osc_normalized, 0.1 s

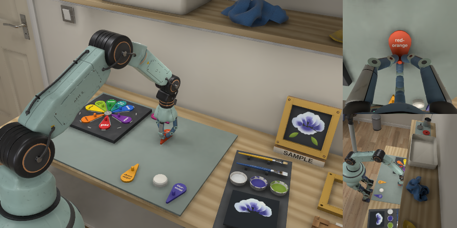R 576 -68 32, 0 5 -100, -36 -93 -5, 8, tips 0 -12 146, 10 6 146, -11 6 146. Base. Camera -472 -698 912, 73 42 -54, 50 -86 1

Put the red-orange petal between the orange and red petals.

[0.002, 0.003, 0.003, 0.000, 0.000, 0.000, 1.00, 0.000, 0.000, 0.000, 0.000, 0.000, 0.000, 0.000, 0.000, 0.000, 0.000, 0.000, 0.000]
